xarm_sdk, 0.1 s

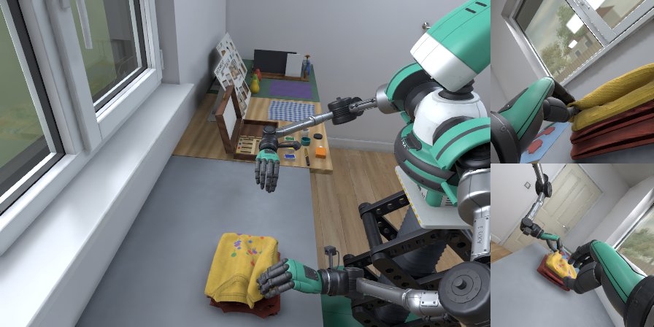R 484 1 139, 0 70 -72, -8 71 70, 28, tips 15 26 124, 21 68 125, 4 69 125, -13 69 121, -28 71 109. L 481 312 80, 84 13 -53, -52 -9 -85, 0, tips 14 -40 125, 18 -55 126, 2 -50 126, -13 -50 122, -28 -52 110. Base. Camera 498 834 783, 7 -83 -56, -99 -11 4
right.set_servo_cartesian([483.5, 1.0, 138.8, 135.8, 3.1, -177.0])
right.set_gripper_position(248)
right.move_thumb(15.1, 25.5, 124.4)
right.move_index(21.1, 68.2, 125.1)
right.move_middle(4.0, 68.7, 125.1)
right.move_ring(-12.6, 68.6, 121.3)
right.move_little(-27.6, 71.2, 108.8)
left.set_servo_cartesian([481.0, 312.0, 80.4, -122.1, -0.3, -81.1])
left.set_gripper_position(0)
left.move_thumb(13.8, -39.7, 124.9)
left.move_index(17.7, -54.9, 126.2)
left.move_middle(2.1, -50.3, 125.9)
left.move_ring(-12.9, -49.9, 121.9)
left.move_little(-28.1, -51.6, 109.6)
base.move(0.0, 0.0, 0.0)

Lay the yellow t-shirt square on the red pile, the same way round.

right.set_gripper_position(246)
right.move_thumb(15.2, 24.8, 124.3)
right.move_index(21.1, 68.0, 125.1)
right.move_middle(4.0, 68.5, 125.1)
right.move_ring(-12.7, 68.6, 121.2)
right.move_little(-27.3, 71.3, 108.7)
left.set_servo_cartesian([482.6, 312.4, 83.1, -122.1, -0.3, -81.1])
left.set_gripper_position(170)
left.move_thumb(14.8, -26.7, 123.9)
left.move_index(20.7, -65.9, 125.2)
left.move_middle(3.3, -62.6, 125.2)
left.move_ring(-12.9, -66.9, 121.9)
left.move_little(-28.1, -69.6, 109.6)
base.move(-0.1, 0.0, 0.0)
